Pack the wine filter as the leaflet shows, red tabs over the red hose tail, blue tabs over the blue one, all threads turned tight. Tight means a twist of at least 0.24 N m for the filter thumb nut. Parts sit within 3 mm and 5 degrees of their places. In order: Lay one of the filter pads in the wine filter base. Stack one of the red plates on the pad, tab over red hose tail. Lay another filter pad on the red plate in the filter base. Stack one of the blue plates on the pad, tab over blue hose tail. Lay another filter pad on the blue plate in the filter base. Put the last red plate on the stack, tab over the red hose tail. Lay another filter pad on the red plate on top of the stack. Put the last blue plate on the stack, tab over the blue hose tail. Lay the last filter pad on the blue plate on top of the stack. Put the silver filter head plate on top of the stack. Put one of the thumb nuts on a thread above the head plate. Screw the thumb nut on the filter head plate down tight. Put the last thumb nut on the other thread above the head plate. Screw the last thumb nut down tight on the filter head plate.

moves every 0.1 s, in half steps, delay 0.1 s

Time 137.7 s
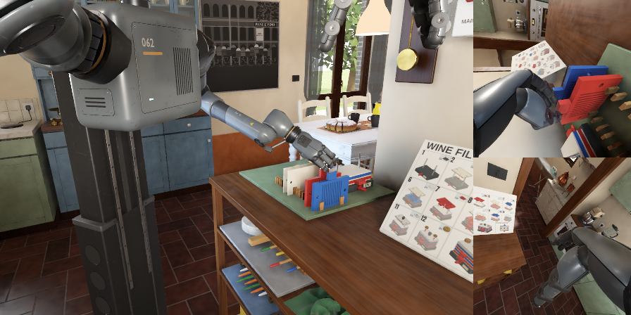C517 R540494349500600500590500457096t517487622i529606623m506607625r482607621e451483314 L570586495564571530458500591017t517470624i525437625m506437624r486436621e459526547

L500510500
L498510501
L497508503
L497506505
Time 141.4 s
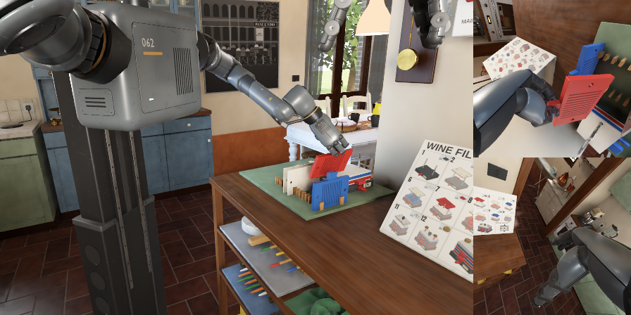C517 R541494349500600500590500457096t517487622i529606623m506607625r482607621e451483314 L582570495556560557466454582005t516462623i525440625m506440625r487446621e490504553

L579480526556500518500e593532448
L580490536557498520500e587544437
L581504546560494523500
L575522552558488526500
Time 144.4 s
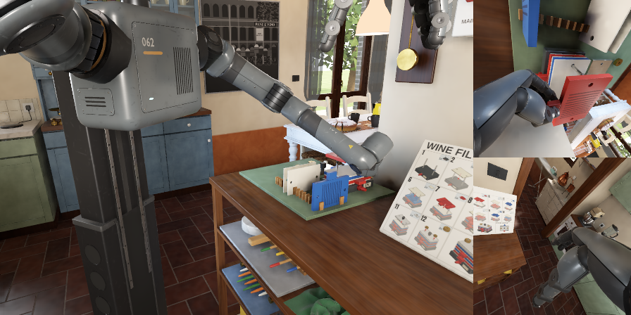C517 R541494349500600500590500457096t517487622i529606623m506607625r482607621e451483314 L612589515531500595502400499005t517462623i525440625m506440624r487446621e531528506

hold
L500516500496500501500
L500534500492500500500
L500532500485500500500
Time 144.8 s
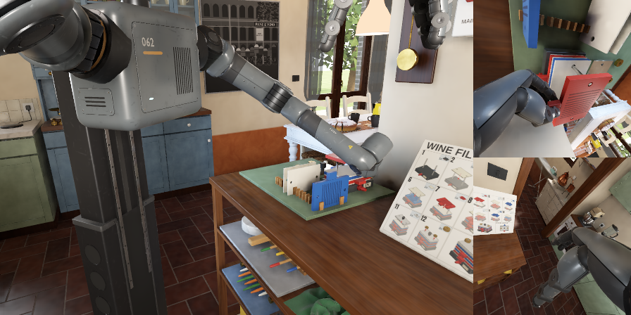C517 R540494349500600500590500457096t517487622i529606623m506607625r482607621e451483314 L612590515531501595502400500005t517462623i525440625m506441624r487446621e531528505

L501522502481500500500
L501516502484500501500
L498516501490500501500
L500510500
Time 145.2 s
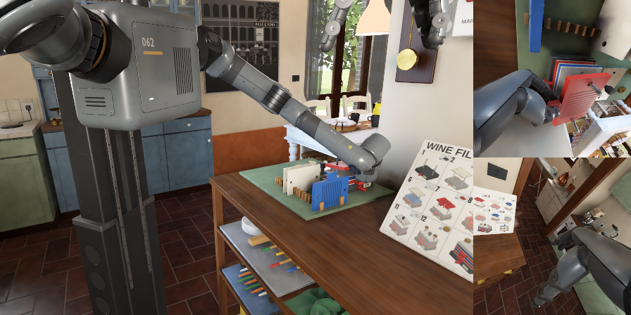C517 R540494349500600500590500457096t517487622i529606623m506607625r482607621e451483314 L612597515531512594503401512005t517463623i525440625m506441624r487446621e530529506

hold
hold
hold
hold
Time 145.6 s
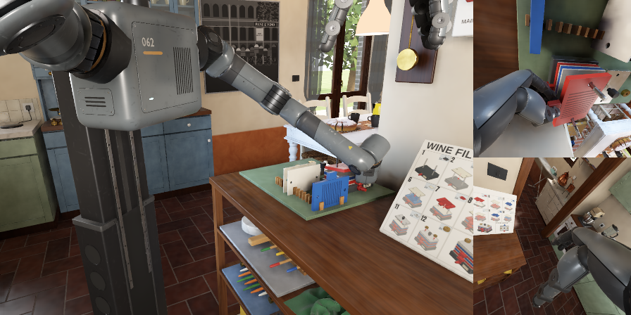C517 R540494349500600500590500457096t517487622i529606623m506607625r482607621e451483314 L612598515531514594503401514005t517462623i525440625m506441624r487446621e530529506

hold
L499496498t502484494i499512496m500507497
L499494498t500499500i500501500m500501500
L498494494t500501500i500499500m500499500r500499500
L498494488
L498496482r500498500
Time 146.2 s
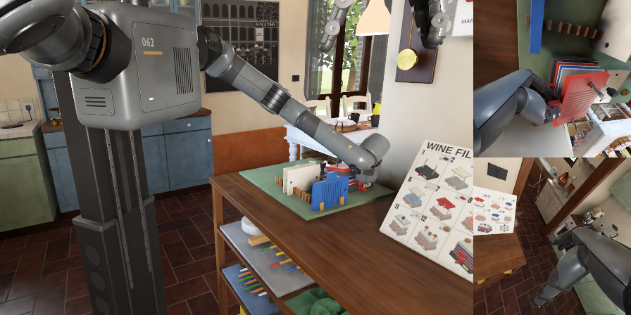C517 R540494349500600500590500457096t517487622i529606623m506607625r482607621e451483314 L612597515531514594503401514009t518464624i525438625m506440625r487446621e530529507

L499498475t500501499i500500499m500499499r500498500
L497496471t500504499i500497499m500496499r500496500
L496490472497500499500t500502500i500499500m500498500r500498500
L495484476487498498500t500501500m500501500
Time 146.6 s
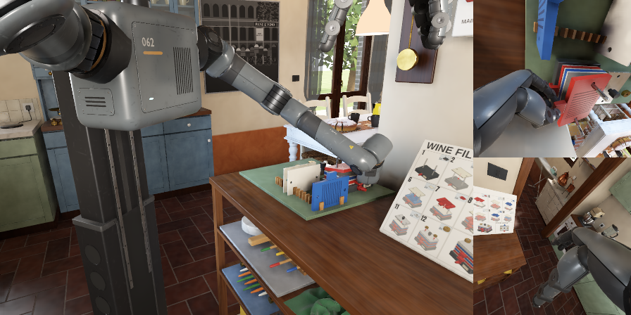C517 R540494349500600500590500457096t517487622i529606623m506607625r482607621e451483314 L612597510531514594503401514012t518465623i525436625m506438624r487444621e530530505

L491478484474494498500t500499500
R499498503 L479472494458488498500t500501500i500503499m500502500r500498500
L465468502444486496500r500495500
L452470515438486496500t499501501i500502500
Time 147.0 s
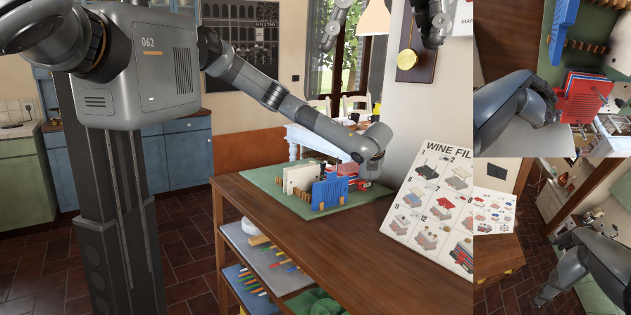C517 R540494349500600500590500457096t517487622i529606623m506607625r482607621e451483314 L609593506527531591500405532012t518467623i525436625m506439624r486442621e528527513

L441476525437486494500r500497500e430458612
L431484534436486497500
L423490541436486497500
L420492546437486499500
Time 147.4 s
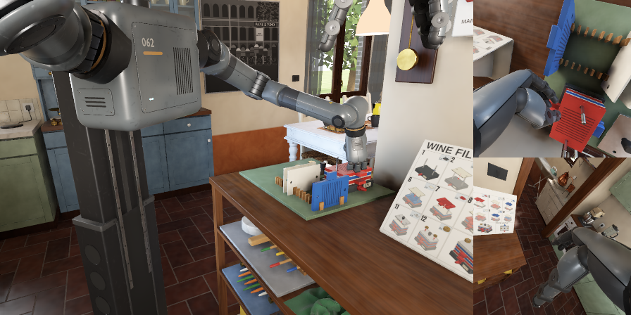C517 R540494349500600500590500457096t517487622i529606623m506607625r482607621e451483314 L597589510521568570493430571013t517468624i525438625m506439624r486438621e514519536

L418494546435486499500e389464566
L419496548435482499500
L419498550437480501500
L426498550438480503500
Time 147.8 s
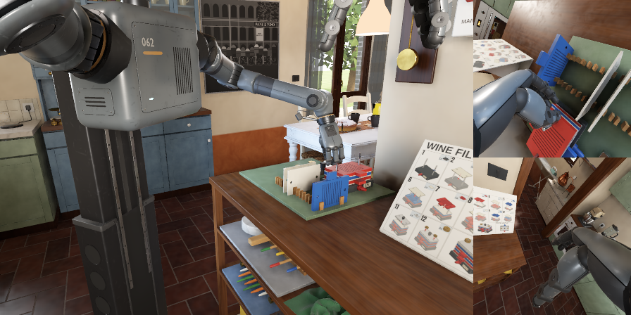C517 R540494349500600500590500457096t517487622i529606623m506607625r482607621e451483314 L580588518516593533483470594012t517468624i525438625m506439624r486438621e490511551

L431500547438478503500
L441504539440478502500
L453510531444478501500
L469514520454482502500
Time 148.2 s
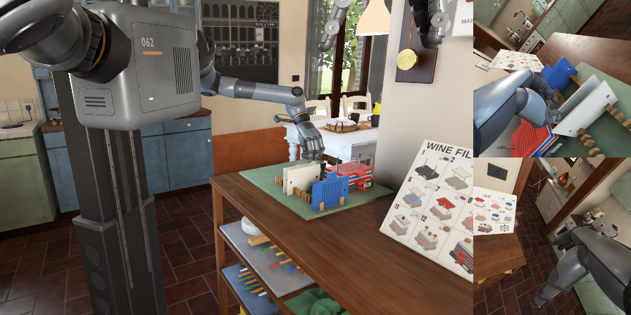C517 R540494349500600500590500457096t517487622i529606623m506607625r482607621e451483314 L565588526514599491469513594012t517468624i525438625m506439624r486438621e470519551

L484514509467488502500
L495510504484494501500
hold
L500500500500500500500
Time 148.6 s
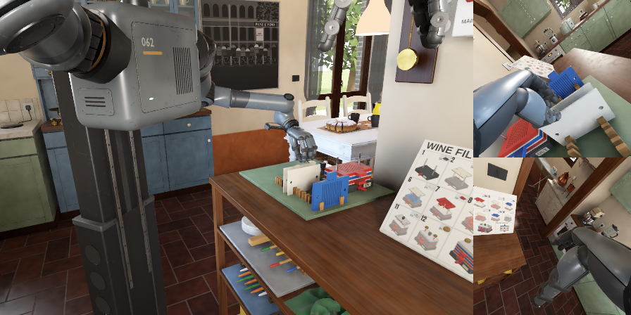C517 R540494349500600500590500457096t517487622i529606623m506607625r482607621e451483314 L561590528515593468461536585012t517468624i525438625m506439624r486438621e466527547

hold
hold
L499504503
L499508503
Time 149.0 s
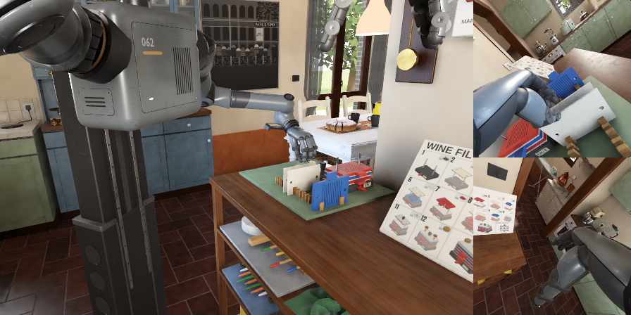C517 R540494349500600500590500457096t517487622i529606623m506607625r482607621e451483314 L561590528515593468461536585012t517468624i525438625m506439624r486438621e466527547

L501510502
L501510502
L498510501
L498510501
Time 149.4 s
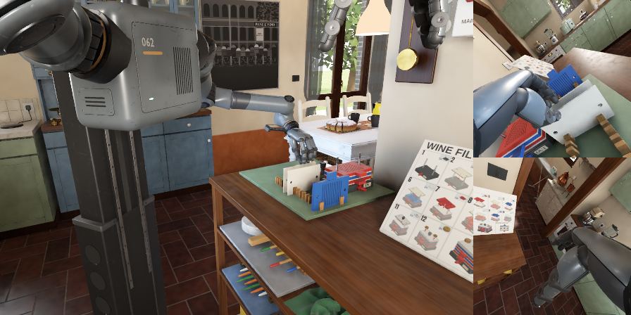C517 R540494349500600500590500457096t517487622i529606623m506607625r482607621e451483314 L561592529515593468461536585012t517468624i525438625m506439624r486438621e466528547

L500510500
L500510500
L500510500
L500510500
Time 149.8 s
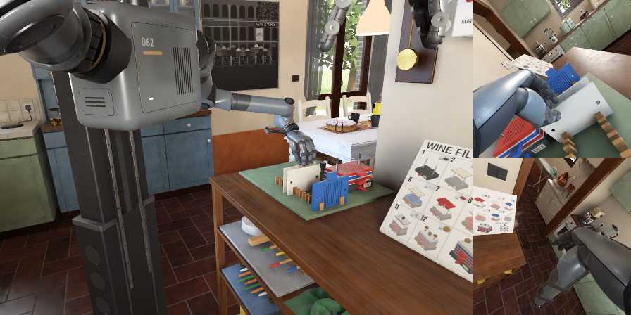C517 R540494349500600500590500457096t517487622i529606623m506607625r482607621e451483314 L561594529515593468461536585012t517468624i525438625m506439624r486438621e467529546

L500510500
L500510500
L500510500
L500508500
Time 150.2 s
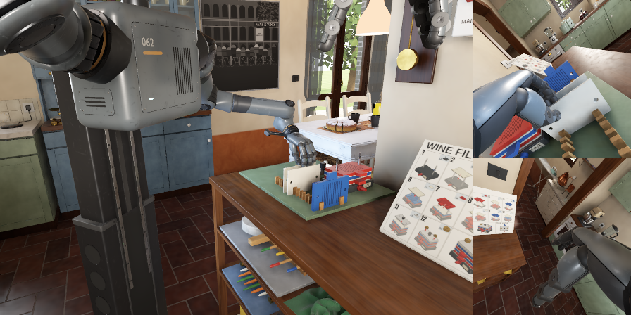C517 R540494349500600500590500457096t517487622i529606623m506607625r482607621e451483314 L561597529515593468461536585012t517468624i525438625m506439624r486438621e468530545

L500506500
hold
hold
hold
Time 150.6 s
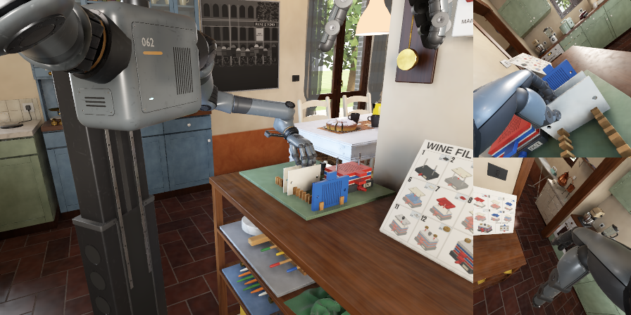C517 R540494349500600500590500457096t517487622i529606623m506607625r482607621e451483314 L561598529515593468461536585012t517468624i525438625m506439624r486438621e468530545

Lt500495500i499506500m500504501r500505500
hold
Lt500495500i499506500m500505500r500505500
Lt500495500i499507500m500506500r500505500
Lt500499500m500506500r500505500
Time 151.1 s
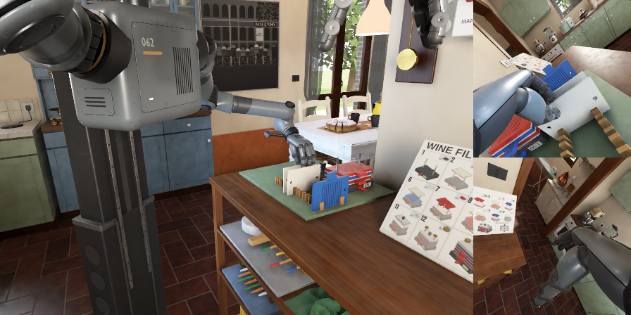C517 R540494349500600500590500457096t517487622i529606623m506607625r482607621e451483314 L561598529515593468461536585004t517464624i524443625m506443625r486442621e468530545

Lt500499500i500503499m500501500r501506500
Lt502484494i499509495m500502497r500503499
Lt504470487i499516492m500505496r500504498
Lt506461480i498520489m500509495r500506497
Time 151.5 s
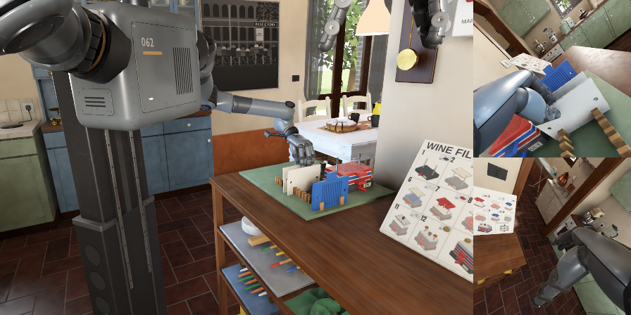C517 R540494349500600500590500457096t517487622i529606623m506607625r482607621e451483314 L561598529515593468461536585001t516464624i524447626m506446625r487446622e468530545

Lt506464481r500506497
Li498521489m500510495
L499500498
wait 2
L499494498
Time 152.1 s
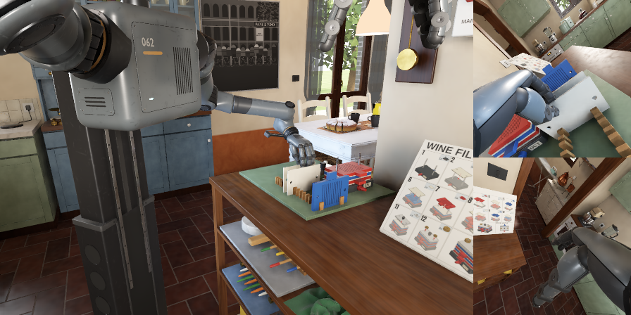C517 R540494349500600500590500457096t517487622i529606623m506607625r482607621e451483314 L561598529515594468461535585000t516461623i524447625m506446624r487445621e468530545

L499482498501500502500
L500468500508500506500e491470519
L501456497519500509500e491450530
L503456495524498511500
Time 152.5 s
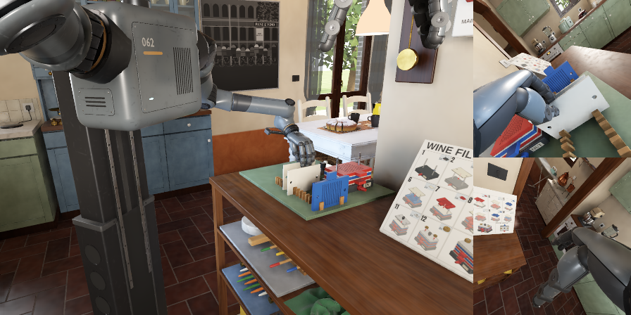C517 R540494349500600500590500457096t517487622i529606623m506607625r482607621e451483314 L560595529513595470460532586000t516461623i524447625m506446624r487445621e467527547

L503464495520498511500
L501476496513500507500
hold
hold
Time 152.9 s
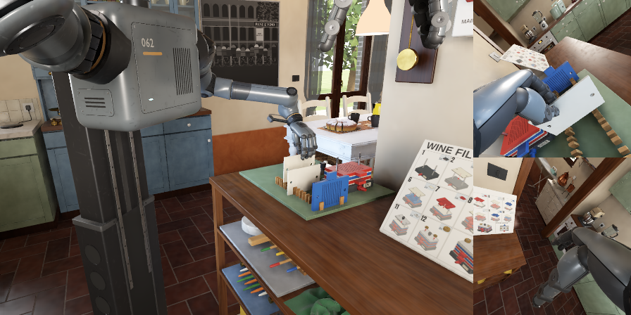C517 R540494349500600500590500457096t517487622i529606623m506607625r482607621e451483314 L561587528507599485458517589000t516461623i524447625m506447624r487447620e467518552

L499500503500500500500
hold
L501490502499496504500
L502470506496488514500
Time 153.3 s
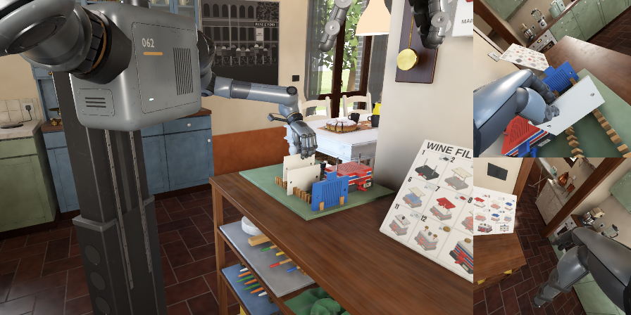C517 R540494349500600500590500457096t517487622i529606623m506607625r482607621e451483314 L561587529507599485458516589000t516461623i524447625m506447624r487447620e466518552

L504458513492480528500
L510456524490470541500m500508496r500504498
L515464529490464547500
L518474530490462549500
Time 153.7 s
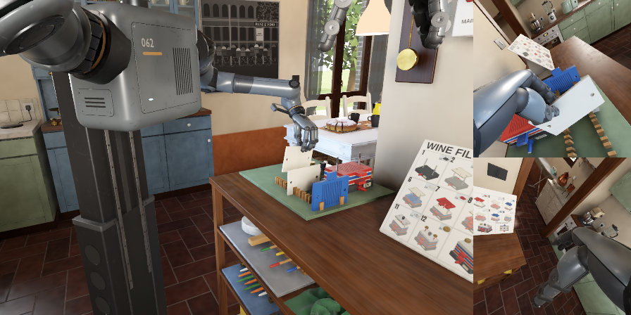C517 R540494349500600500590500457096t517487622i529606623m506607625r482607621e451483314 L561579532490598480443511581000t516461623i524447625m506447624r487447620e470513554

L520482530490460549500e549470504
L521488527491458547500e551472501
L522492525493456544500
L525496521493454544500
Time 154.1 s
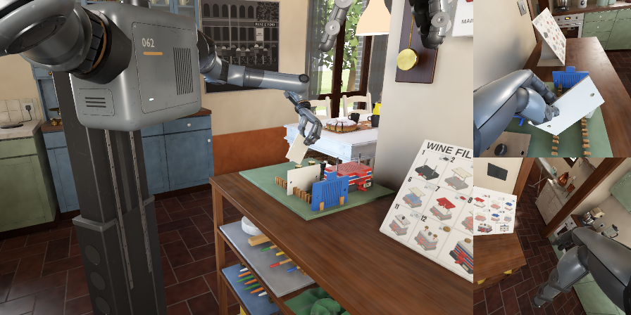C517 R541494349500600500590500457096t517487622i529606623m506607625r482607621e451483314 L564574537464587466421491560000t516461623i524447625m506447624r487447620e481507555

L527500521492452542500
L529502518492452540500
L530504516492450540500
L531506513491450538500
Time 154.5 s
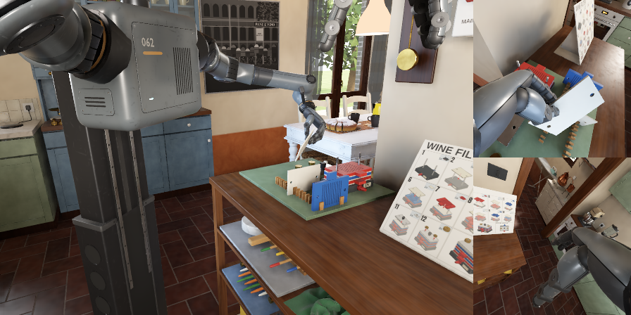C517 R540494349500600500590500457096t517487622i529606623m506607625r482607621e451483314 L570574541454570446411466532000t516461623i524447625m506447624r487447620e490506553

L533508511490450536500
L534510508488448535500
L533510504488448535500
L534512502487448533500
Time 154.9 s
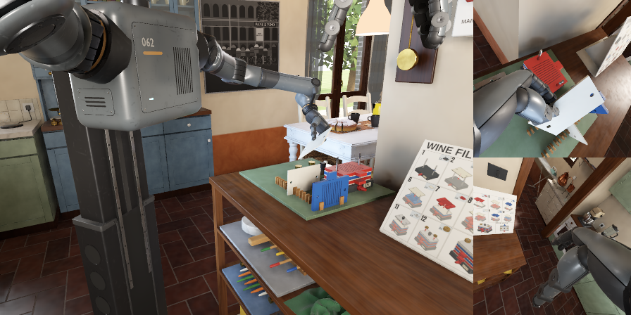C517 R540494349500600500590500457096t517487622i529606623m506607625r482607621e451483314 L577575543461552424418442502000t516461623i524447625m506447624r487447620e497508550

L535512499487446531500e517502495
L535512498485446532500
L532512496483446533500
L534516494482446531500
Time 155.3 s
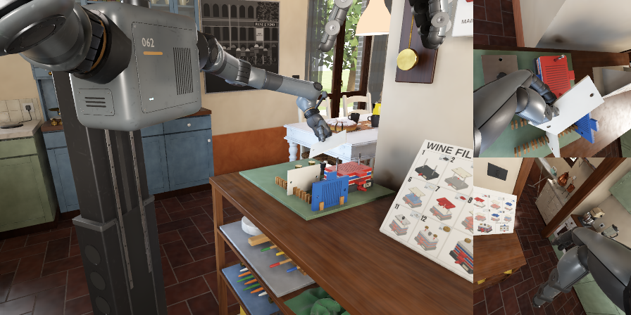C517 R540494349500600500590500457096t517487622i529606623m506607625r482607621e451483314 L586577542483536408439423481000t516461623i524447625m506447624r487447620e500509548

L531516491480448531500
L530516489478448532500
L528518489478448532500
L522518489478450532500
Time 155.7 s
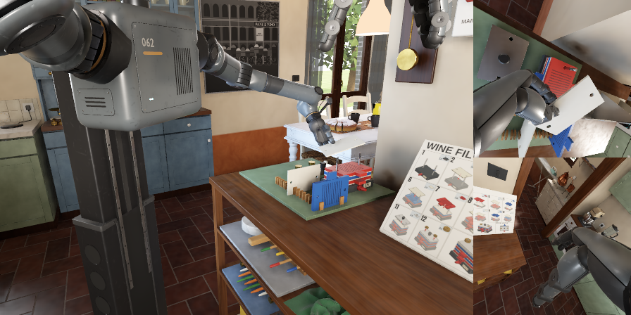C517 R540494349500600500590500457096t517487622i529606623m506607625r482607621e451483314 L594580540514521403469408475000t516461623i524447625m506447624r487447620e501511547

L514516491481458527500
L506514494486468521500
L503508497492480515500
hold
